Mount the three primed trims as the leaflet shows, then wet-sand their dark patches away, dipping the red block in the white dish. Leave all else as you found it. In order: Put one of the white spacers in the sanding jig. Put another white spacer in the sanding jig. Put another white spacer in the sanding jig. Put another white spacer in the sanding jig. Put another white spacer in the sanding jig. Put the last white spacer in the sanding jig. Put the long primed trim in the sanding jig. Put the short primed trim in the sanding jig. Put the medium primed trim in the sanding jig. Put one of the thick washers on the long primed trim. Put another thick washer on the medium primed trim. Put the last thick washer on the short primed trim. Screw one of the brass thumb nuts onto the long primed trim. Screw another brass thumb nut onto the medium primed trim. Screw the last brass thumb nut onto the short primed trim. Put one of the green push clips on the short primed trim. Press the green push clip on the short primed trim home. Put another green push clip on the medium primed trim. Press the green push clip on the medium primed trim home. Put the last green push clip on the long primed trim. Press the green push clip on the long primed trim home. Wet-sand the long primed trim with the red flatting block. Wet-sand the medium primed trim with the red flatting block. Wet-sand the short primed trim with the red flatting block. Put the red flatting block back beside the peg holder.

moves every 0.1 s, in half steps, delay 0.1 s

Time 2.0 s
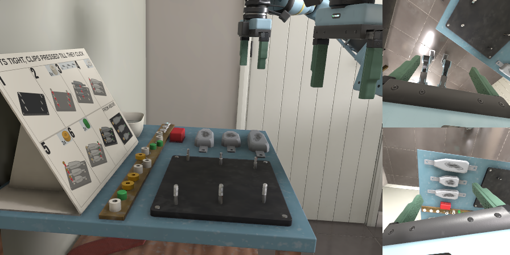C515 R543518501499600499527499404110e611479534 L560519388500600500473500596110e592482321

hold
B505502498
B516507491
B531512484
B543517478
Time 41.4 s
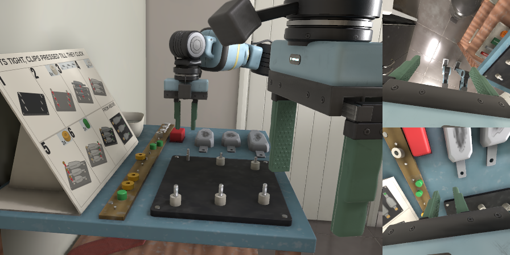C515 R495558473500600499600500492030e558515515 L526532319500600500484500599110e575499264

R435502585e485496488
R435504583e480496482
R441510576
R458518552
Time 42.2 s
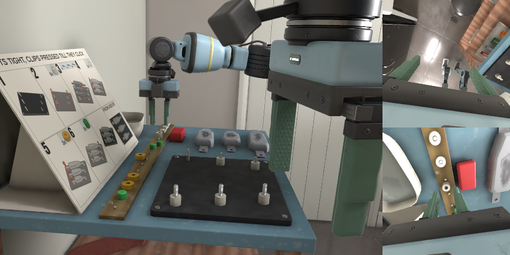C515 R476562497500600499600500492030e552515511 L526532319500600500484500599110e575499264

hold
R500518500
R500536500
R500540500
R500530500
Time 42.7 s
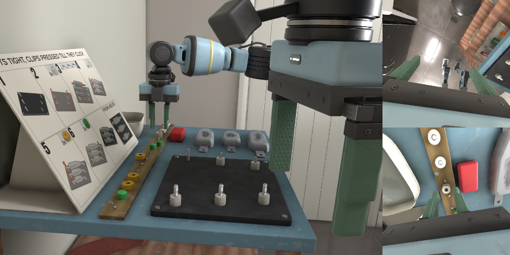C515 R476566497500600499600500492030e552517511 L526532319500600500484500599110e575499264

R500516500
hold
hold
R500500500500500500470
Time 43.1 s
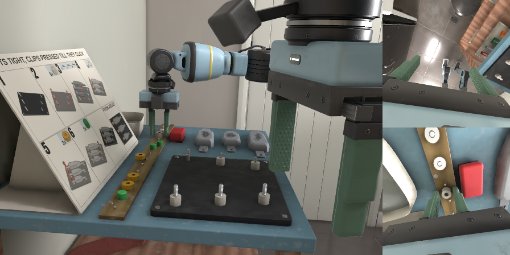C515 R476570497499600499600501492030e553519511 L526532319500600500484500599110e575499264

hold
hold
hold
R500496500
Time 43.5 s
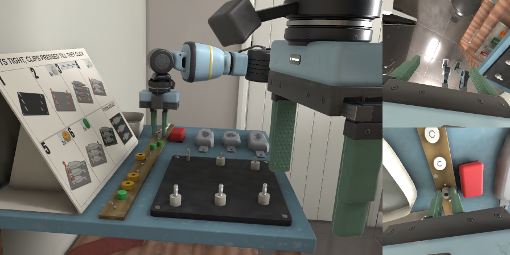C515 R476570497499600499600501492018e553519511 L526532319500600500484500599110e575499264

R500478500
R502456496
R510438476
R521434452e506472501 Le500500500
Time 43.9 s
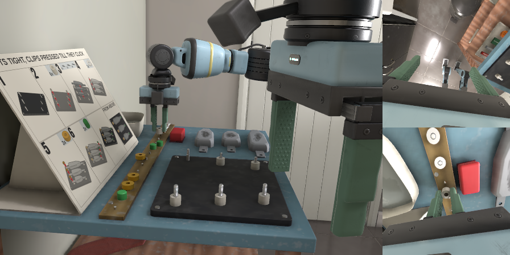C515 R477564496499600499600501492018e553516511 L526532319500600500484500599110e575499264

R531454428e507478503
R539480411e504492502
R541496404e499496498
R541500404
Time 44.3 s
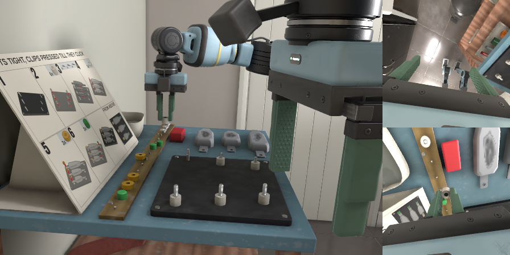C515 R483556482499600500600501492018e554513512 L526532319500600500484500599110e575499264

R543500403
R543500403
R541502407
R537504415e481490479
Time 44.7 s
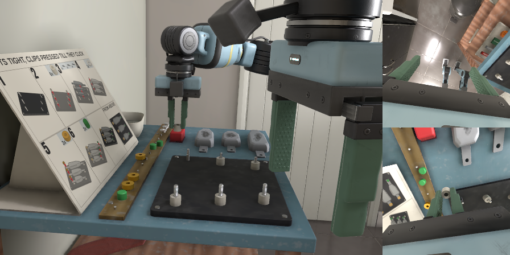C515 R494555458499600500600501492018e550513508 L526532319500600500484500599110e575499264

R526512439
R515514466
R505512487
hold
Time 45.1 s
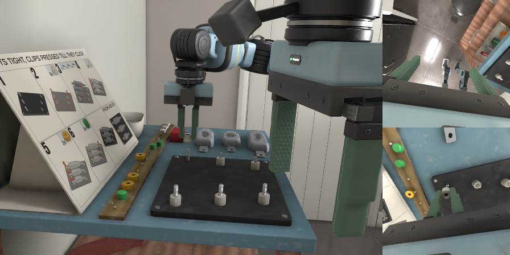C515 R498557447499600500600501492018e548512506 L526532319500600500484500599110e575499264

R500500500
hold
R500502500
R500512500
R500522500
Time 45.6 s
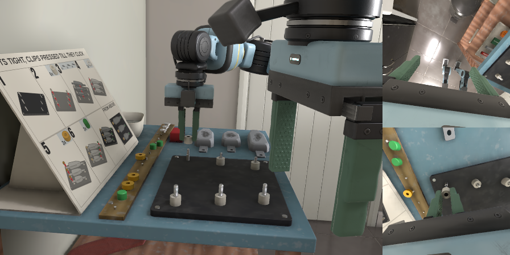C515 R499559447500600500600500492018e548512506 L526532319500600500484500599110e575499264

R500522500
R500520500
R500524500
R500530500
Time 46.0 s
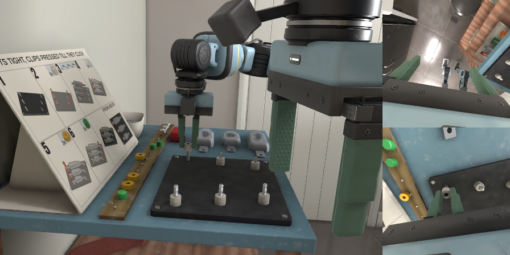C515 R498563447500600500600500492018e548514506 L526532319500600500484500599110e575499264

R500528500
R500522500
R500512500
R500506500500500500512
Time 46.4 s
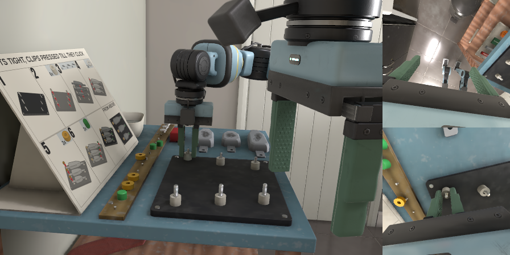C515 R498569447500600500600500492018e548517506 L526532319500600500484500599110e575499264

hold
hold
hold
R500496500
R500478500
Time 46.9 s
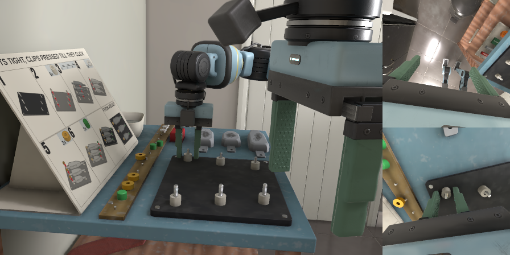C515 R498569447500600500600500492030e548517506 L526532319500600500484500599110e575499264

R504456502e504478502
R522444519
R544446540
R562468559
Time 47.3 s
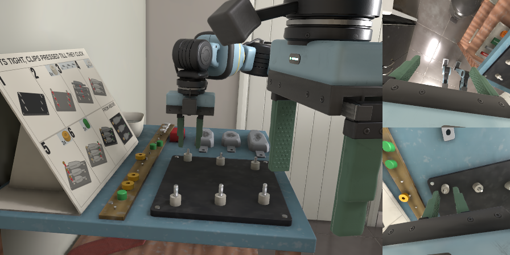C515 R500561448499600500600501492030e550513508 L526532319500600500484500599110e575499264

R573488569500500500538
R580498572
R580500572
R580500572
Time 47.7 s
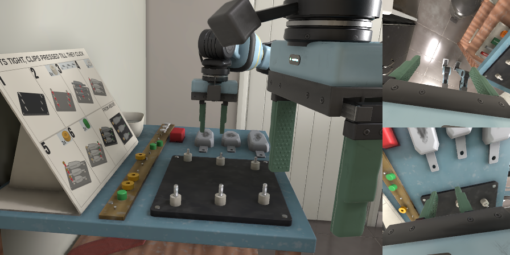C515 R518557464499600500600501492053e571517524 L526532319500600500484500599110e575499264

R578500573
R577500571
R577500571
R576502569e605534516 Le498500501
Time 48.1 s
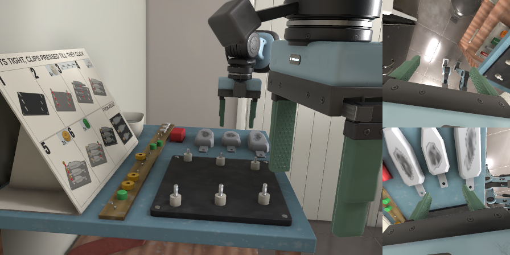C515 R533557478499600499600501492068e589521530 L526532319500600500484500599110e575499264

R571504563e599534508
R550510546e577516503
R528516527
R511512512
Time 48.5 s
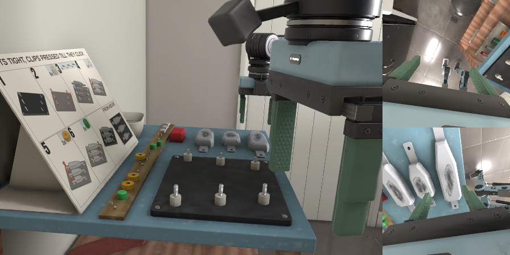C515 R549559492499600500600501492068e612527532 L526532319500600500484500599110e575499264

hold
hold
hold
R501516497
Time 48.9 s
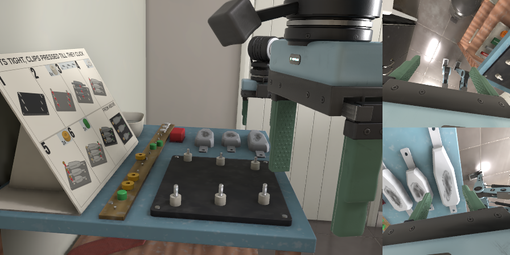C515 R549560493499600500600501492068e613527532 L526532319500600500484500599110e575499264

R501534497
R502550499
R502556499
R500546500
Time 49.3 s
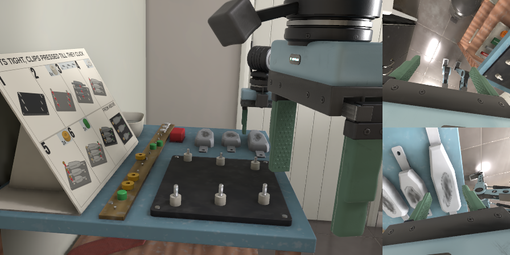C515 R549570493499600500600501492068e616527532 L526532319500600500484500599110e575499264

R500530500
R500514500e501504502
Re500506500
hold
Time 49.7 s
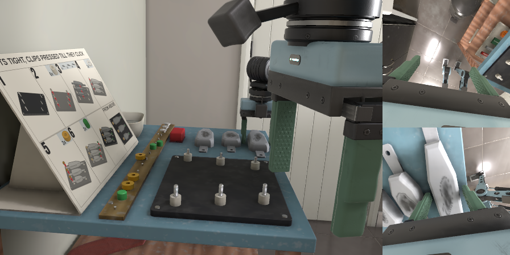C515 R549574493499600500600501492068e616527532 L526532319500600500484500599110e575499264

R500500500500500500460
R500500500500500500460
R500500500500500500460
R500500500500500500490
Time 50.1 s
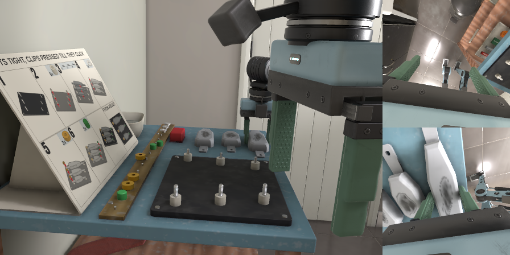C515 R549574493499600500600501492053e616527532 L526532319500600500484500599110e575499264

R500496500500500500490
R500480500500500500490
R499458498
R491436487
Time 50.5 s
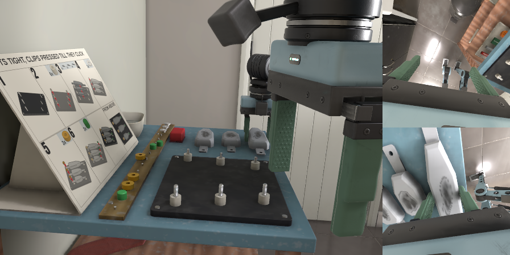C515 R549571493499600500600501492053e616527532 L526532319500600500484500599110e575499264

R481424472
R464444450
R449470428
R443490420
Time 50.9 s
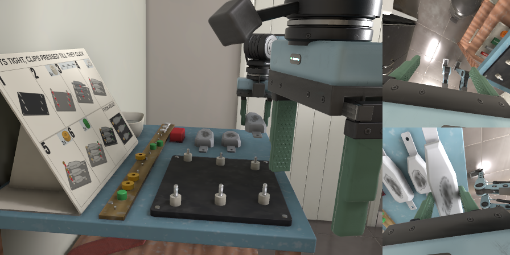C515 R542557482499600500600501492053e598523532 L526532319500600500484500599110e575499264

R442498418
R444500417e393476466
R443500416e398472460 Le502498499
R442500418
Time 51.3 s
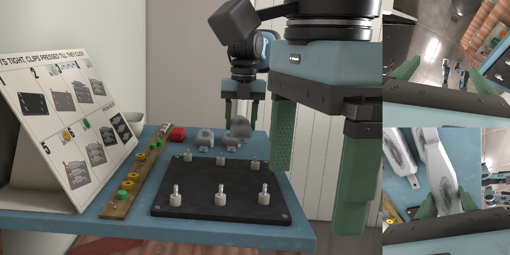C515 R531557466500600500600500492053e580519527 L526532319500600500484500599110e575499264

R442498418
R444500417
R444500417
R442500418
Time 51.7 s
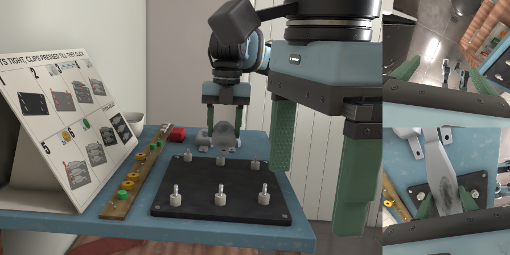C515 R517557446500600500600500492053e554514512 L526532319500600500484500599110e575499264

R442500418e429486430
R442500418e435486426
R443500420e441488424
R446500423
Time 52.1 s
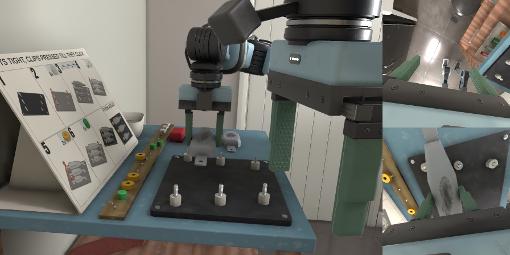C515 R504557427500600500600500492053e540512496 L526533319500600500484500599110e575499264

R449502428
R465510449
R482514473
R493510493
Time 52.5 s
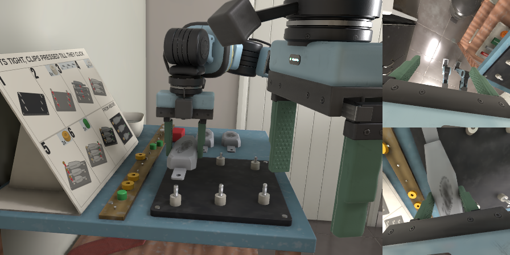C515 R496559416500600500600500492053e533512484 L526532319500600500484500599110e575499264

hold
R500500500
hold
R500500500
R500508500
R500518500
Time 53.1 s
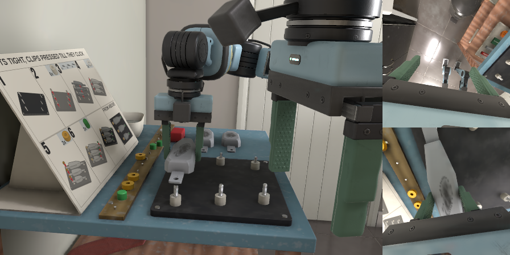C515 R496559415499600499600500492053e533513484 L526532319500600500484500599110e575499264

R500522500
R500520500
R500520500
R501520502
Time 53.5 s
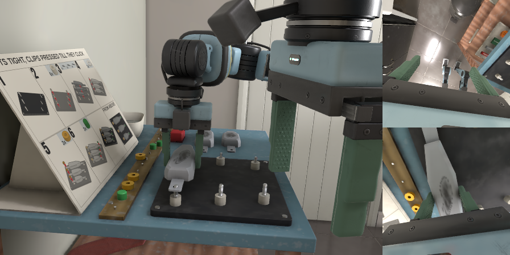C515 R496564415500600500600500492053e532515484 L526532319500600500484500599110e575499264

R500514500
R500504500
hold
hold
R500500500500498500512
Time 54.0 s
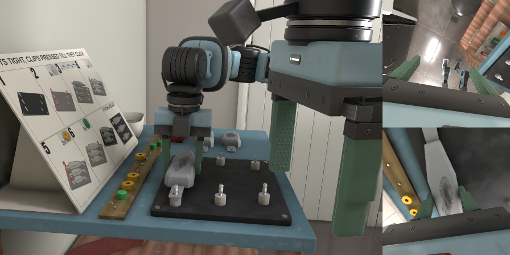C515 R496566416500600500600500492053e532516484 L526532319500600500484500599110e575499264

hold
hold
hold
R500486500
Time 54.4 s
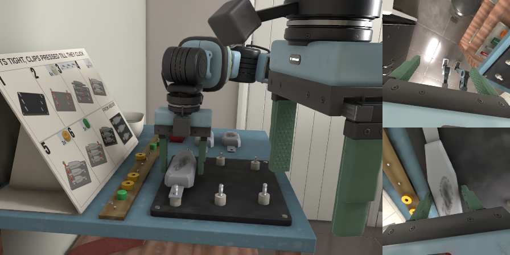C515 R496566416500600500600500493065e532516484 L526532319500600500484500599110e575499264

R500464500e502478499
R509454520e511472517
R528460559
R538474588500502500503
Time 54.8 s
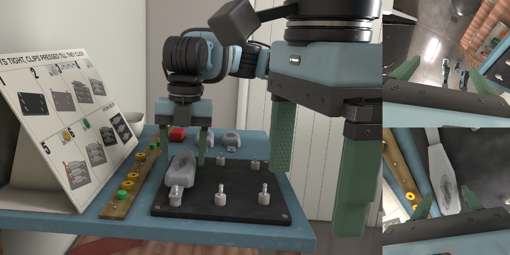C515 R498559419500600500600500493065e536512489 L526532318500600500484500599110e575499264

R543490599
R543498599
R543500599e569510581
R544502601e579506574
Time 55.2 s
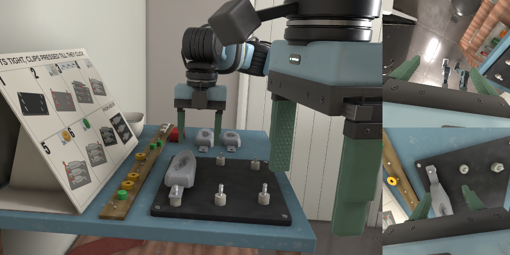C515 R506557438499600499600501492068e546513504 L526532319500600500484500599110e575499264

R544500601
R543500599
R543500599
R543500599
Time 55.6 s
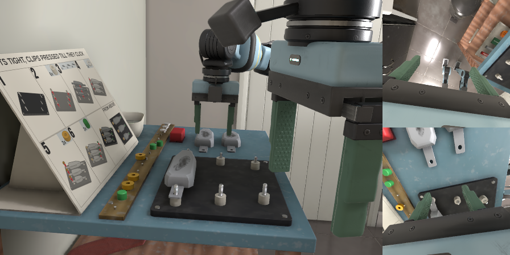C515 R516557463499600500600501492068e569517522 L526532319500600500484500599110e575499264

R543500599
R543500599
R542502597
R534506579
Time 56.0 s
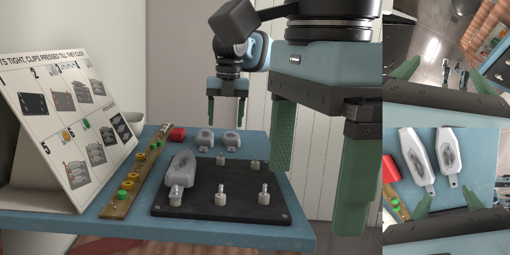C515 R526557485499600499600501492068e589521530 L526532319500600500484500599110e575499264

R522514550
R510514525
hold
hold
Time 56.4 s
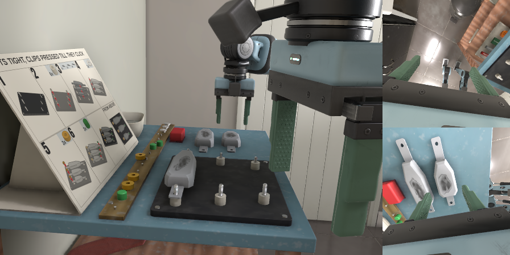C515 R530559494499600500600501492068e596522531 L526532319500600500484500599110e575499264

hold
R500516500
R500534500
R500550500
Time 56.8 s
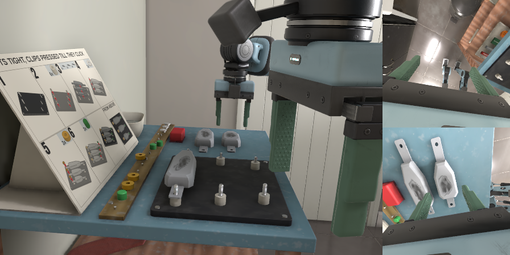C515 R530562494499600500600501492068e596522531 L526532319500600500484500599110e575499264

R500558500
R500548500
R500530500
R500514500
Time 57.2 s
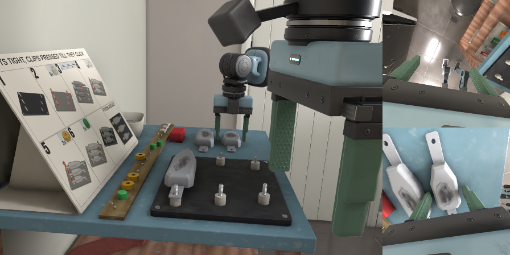C515 R530573494499600500600501492068e598523532 L526532319500600500484500599110e575499264

hold
hold
R500500500500500500460
R500500500500500500460
R500500500500500500460
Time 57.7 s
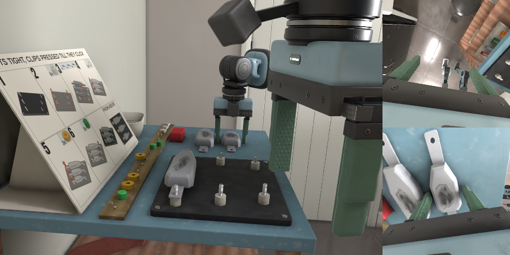C515 R530574494499600500600501492059e598523532 L526532319500600500484500599110e575499264

R500500500500500500460
R500496500500500500490
R500478500500500500490
R501458497500500500490
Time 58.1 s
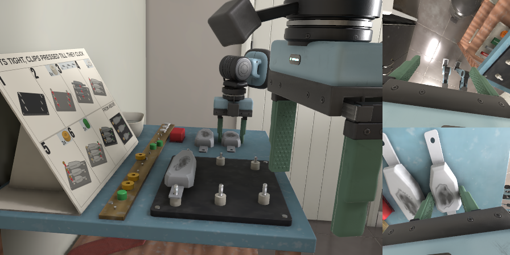C515 R530573494499600500600501492053e598523532 L526532319500600500484500599110e575499264

R502436484
R502426467
R503444437
R505470415
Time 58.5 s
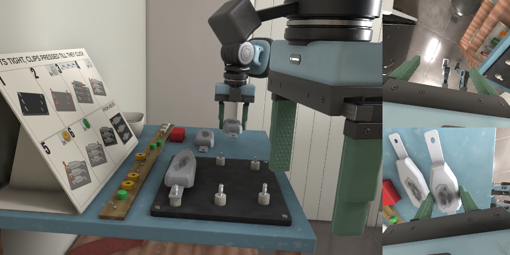C515 R530559489499600500600501492053e592521531 L526532319500600500484500599110e575499264

R507488403
R508496401e431484479 Le501500502
R507500399e427478474
R505500400
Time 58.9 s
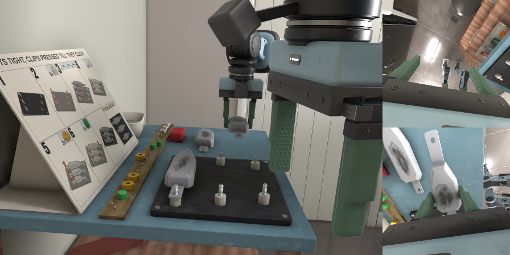C515 R532557468499600501600501492053e577518526 L526532319500600500484500599110e575499264

R508502401
R508500401
R508500401
R508500401e418476432
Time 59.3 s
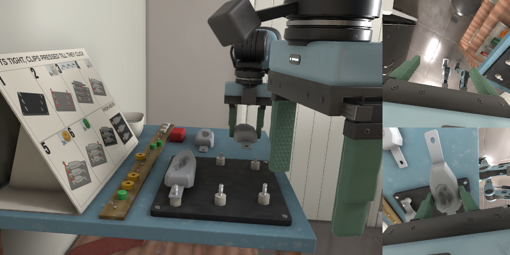C515 R533557446499600500600501492053e558514515 L526532319500600500484500599110e575499264

R507500399e422472427
R506498402e427476421
R507502406e434484417
R505504415e446486423
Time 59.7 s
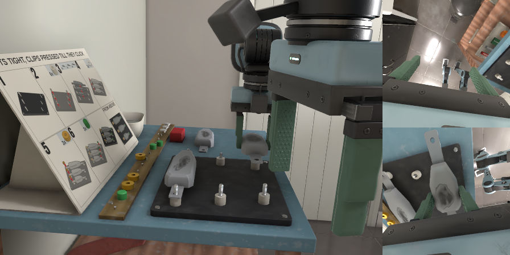C515 R535557424499600501600501492053e542509498 L526533319500600500484500599110e575499264

R505510439
R502514467
R501510487
hold
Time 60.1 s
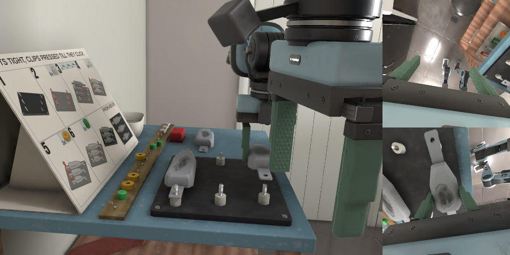C515 R536559413500600500600501492053e537508490 L526532319500600500484500599110e575499264

R500500500
hold
R500502500
R500508500
R500516500
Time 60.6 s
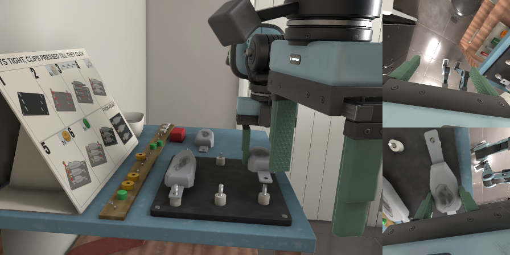C515 R536560412499600500600501492053e536509490 L526532319500600500484500599110e575499264

R500520500
R500522500
R500522500
R500520500
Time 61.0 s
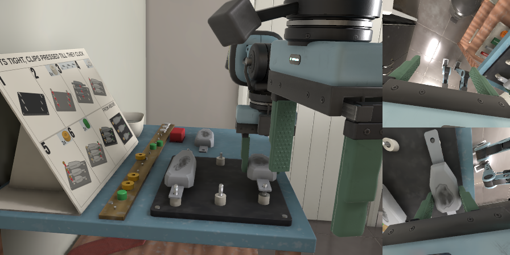C515 R536565412499600500600501492053e536512490 L526532319500600500484500599110e575499264

R500514500
hold
hold
R500500500500500500512
hold
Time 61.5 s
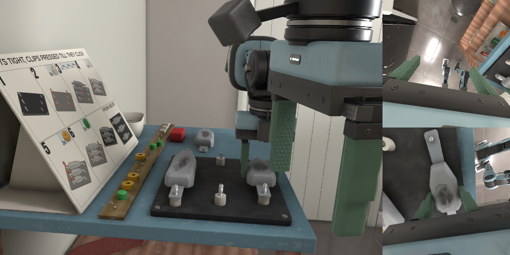C515 R536567412499600500600501492053e536513490 L526532319500600500484500599110e575499264

hold
hold
R500496500
R500480500
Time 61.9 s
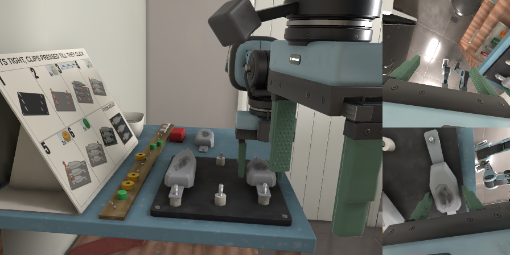C515 R536567412499600500600501492065e536513490 L526532319500600500484500599110e575499264

R499462506
R491458533
R480464564
R473478586e555496574
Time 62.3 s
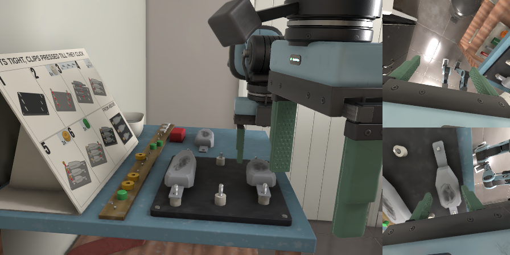C515 R534558419499600500600501492065e540510496 L526532319500600500484500599110e575499264

R472492594502500499503e559506573
R473498596e564516573
R472500594
R470500595
